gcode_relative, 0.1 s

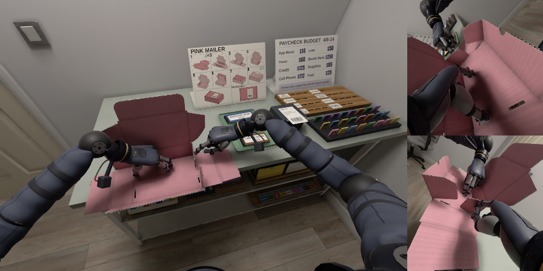R 522 -129 833, 7 29 -95, 21 93 30, 0, tips 33 78 94, 29 109 122, 5 41 64, -10 37 59, -22 38 54. L 495 95 814, 15 -2 -99, -4 100 -3, 96, tips 16 11 122, 24 -102 125, 7 -106 125, -10 -40 66, -22 -39 60. Base. Head -12 45. Camera 127 -16 1330, 70 -14 -70, -20 -98 0

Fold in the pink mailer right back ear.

T1 G91 G1 X-0.3 Y10.1 Z-1.7 A-0.2 B-0.1 C-3.9 S0.0
T2 G91 G1 X0.0 Y0.0 Z0.0 A0.0 B0.0 C0.0 S85.2
